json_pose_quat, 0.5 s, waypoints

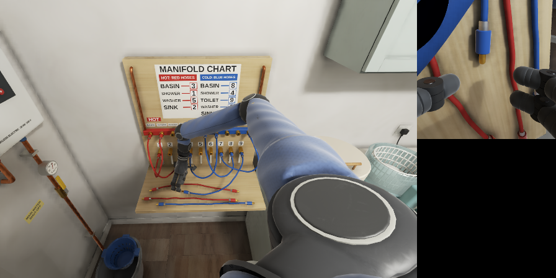R 746 -516 45, -9 33 -94, -44 84 33, 58, tips 0 -42 168, 15 38 168, -15 39 168. Base. Head -48 37. Camera 117 -75 967, 53 -59 -60, -74 -67 0
{"arm": {"position": [0.746, -0.516, 0.045], "rotation": [0.006, 0.230, -0.958, -0.172], "gripper": 0.058, "thumb": [0.000, -0.042, 0.168], "index": [0.015, 0.038, 0.168], "middle": [-0.015, 0.039, 0.168]}, "base": [0.000, 0.000, 0.000], "head": [-0.840, 0.640]}

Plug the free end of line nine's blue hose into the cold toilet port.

{"arm": {"position": [0.699, -0.540, 0.054], "rotation": [-0.027, 0.238, -0.970, -0.042], "gripper": 0.032, "thumb": [0.000, -0.027, 0.158], "index": [0.015, 0.025, 0.160], "middle": [-0.015, 0.025, 0.160]}, "base": [0.000, 0.000, 0.001]}
